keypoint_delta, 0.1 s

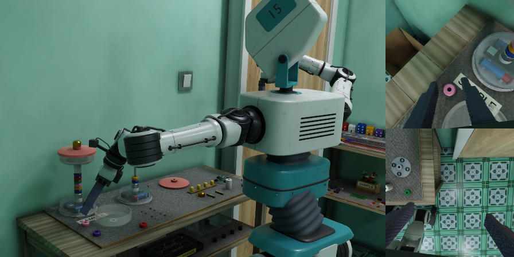R 357 305 1845, 0 100 0, 81 0 59, 128. L -324 550 1289, -49 87 -3, -7 0 100, 42. Base. Camera 621, 1 21 98, 100 -3 0

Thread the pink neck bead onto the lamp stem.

R500500500 L498505498496498497500498497 B500500500
